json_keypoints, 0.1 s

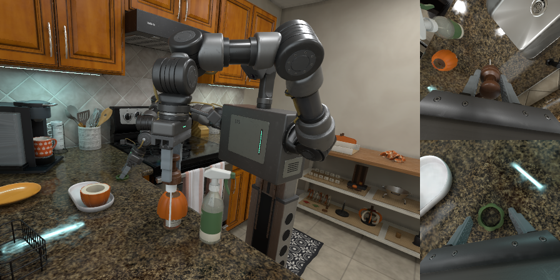R 509 -451 29, 49 -19 -85, -37 -93 0, 80. L 588 214 288, 0 0 -100, 76 65 0, 41. Base. Camera 810 639 480, -59 -77 -23, -80 59 8
{"right": {"points": [450.2, -428.2, 130.7, 527.1, -405.0, 28.5, 490.4, -497.9, 28.6]}, "left": {"points": [587.2, 213.8, 407.8, 611.2, 233.8, 287.9, 564.3, 194.1, 287.6]}, "base": [0.0, 0.0, 0.000]}

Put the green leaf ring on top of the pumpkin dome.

{"right": {"points": [453.8, -429.3, 119.1, 530.9, -405.9, 17.2, 494.3, -498.8, 17.1]}, "left": {"points": [586.9, 214.0, 407.9, 607.1, 230.9, 288.0, 567.6, 197.5, 287.8]}, "base": [0.3, 0.0, 0.000]}
